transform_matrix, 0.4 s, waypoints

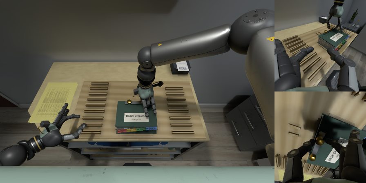R 495 -35 110, 0 0 -100, -91 -42 0, 28, tips 0 -23 145, 23 88 141, 0 22 146, -23 85 142. L 348 263 173, 66 -69 -30, -72 -69 0, 38, tips 0 29 144, 23 -101 130, 0 -27 147, -23 -102 129. Base. Head 0 55. Camera 126 2 729, 57 0 -82, 0 -100 0
right matrix: 0.416 -0.910 0.003 0.495 -0.910 -0.416 0.005 -0.035 -0.003 -0.005 -1.000 0.110; gripper: 0.028; thumb: 0.000 -0.023 0.145; index: 0.023 0.088 0.141; middle: 0.000 0.022 0.146; ring: -0.023 0.085 0.142
left matrix: 0.206 -0.722 0.660 0.348 -0.213 -0.691 -0.690 0.263 0.955 0.002 -0.296 0.173; gripper: 0.038; thumb: 0.000 0.029 0.144; index: 0.023 -0.101 0.130; middle: 0.000 -0.027 0.147; ring: -0.023 -0.102 0.129
base: 0.000 0.000 0.000
head: 0.001 0.959

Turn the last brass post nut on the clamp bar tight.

right matrix: 0.980 -0.198 0.002 0.495 -0.198 -0.980 0.005 -0.034 0.001 -0.005 -1.000 0.109; gripper: 0.029; thumb: 0.000 -0.024 0.145; index: 0.023 0.102 0.130; middle: 0.000 0.022 0.147; ring: -0.023 0.101 0.130
left matrix: 0.201 -0.728 0.656 0.348 -0.221 -0.686 -0.693 0.263 0.954 -0.006 -0.299 0.172; index: 0.023 -0.103 0.129; ring: -0.023 -0.102 0.130
base: 0.000 0.000 0.001
